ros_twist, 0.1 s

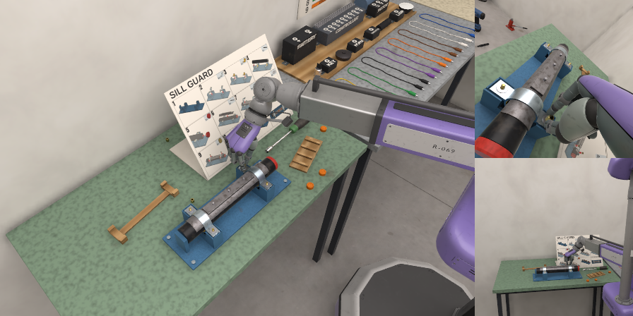R 671 269 82, 0 0 -100, 6 100 0, 0, tips 13 39 123, 19 59 122, 6 36 81, -8 31 74, -17 31 64. Base. Camera 198 811 929, 45 -48 -75, -75 -66 -2

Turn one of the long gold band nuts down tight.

twist: {linear: {x: 0.000, y: 0.000, z: 0.000}, angular: {x: 0.00, y: 0.00, z: 0.00}}
gripper: {position: 0.000}
thumb: {thumb_x: 0.000, thumb_y: 0.000, thumb_z: 0.000}
index: {index_x: -0.018, index_y: -0.004, index_z: 0.002}
middle: {middle_x: 0.000, middle_y: 0.000, middle_z: 0.000}
ring: {ring_x: 0.000, ring_y: 0.000, ring_z: 0.000}
little: {little_x: 0.000, little_y: 0.000, little_z: 0.000}
cmd_vel: {linear: {x: 0.000, y: 0.000}, angular: {z: 0.00}}
